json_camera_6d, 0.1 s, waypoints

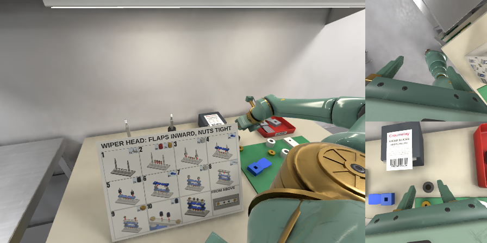R 265 37 773, -21 44 88, 92 -22 33, 56. L -484 174 42, 0 81 58, 66 -44 61, 110. Base. Head -49 35. Camera 568, 0 -81 -58
{"right": {"position": [0.265, 0.037, 0.773], "rotation": [-0.335, -0.873, 0.355, 0.919, -0.220, 0.326], "gripper": 0.056}, "left": {"position": [-0.484, 0.174, 0.042], "rotation": [-0.752, -0.383, 0.537, 0.659, -0.436, 0.612], "gripper": 0.110}, "base": [0.000, 0.000, 0.000], "head": [-0.850, 0.619]}

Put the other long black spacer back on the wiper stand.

{"right": {"position": [0.266, 0.076, 0.801], "rotation": [-0.341, -0.871, 0.355, 0.917, -0.225, 0.329], "gripper": 0.056}, "left": {"position": [-0.484, 0.174, 0.042], "rotation": [-0.752, -0.383, 0.537, 0.659, -0.436, 0.612], "gripper": 0.110}, "base": [0.000, 0.000, 0.000], "head": [-0.848, 0.620]}
